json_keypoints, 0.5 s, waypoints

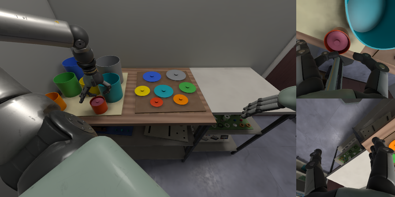R 544 -128 235, 0 0 -100, 0 100 0, 126, tips 0 -75 145, 23 74 147, 0 74 147, -23 74 147. L 294 555 127, 0 0 -100, 87 -48 -1, 33, tips 0 26 129, 23 -97 134, 0 -24 131, -23 -96 135. Base. Head 40 45. Camera 115 54 563, 54 45 -71, 64 -77 0
{"right": {"points": [544.4, -127.6, 354.8, 544.3, -200.9, 234.9, 544.4, -54.8, 234.7], "thumb": [0.0, -75.3, 145.1], "index": [23.0, 73.6, 146.7], "middle": [0.0, 73.6, 146.7], "ring": [-23.0, 73.7, 146.7]}, "left": {"points": [294.9, 555.0, 246.5, 317.4, 542.5, 126.4, 271.2, 568.1, 126.6], "thumb": [0.0, 26.4, 128.6], "index": [23.0, -97.1, 134.0], "middle": [0.0, -24.1, 130.8], "ring": [-23.0, -96.0, 134.8]}, "base": [0.0, 0.0, 0.000], "head": [0.699, 0.787]}

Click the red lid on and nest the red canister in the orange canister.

{"right": {"points": [544.8, -127.7, 354.6, 544.6, -200.9, 234.7, 544.8, -54.8, 234.5]}, "left": {"points": [374.4, 486.4, 264.0, 397.5, 472.4, 144.0, 350.7, 500.1, 144.0], "thumb": [0.0, 27.2, 128.8], "index": [23.0, -102.1, 129.3], "middle": [0.0, -24.7, 130.9], "ring": [-23.0, -102.7, 129.5]}, "head": [0.697, 0.787]}
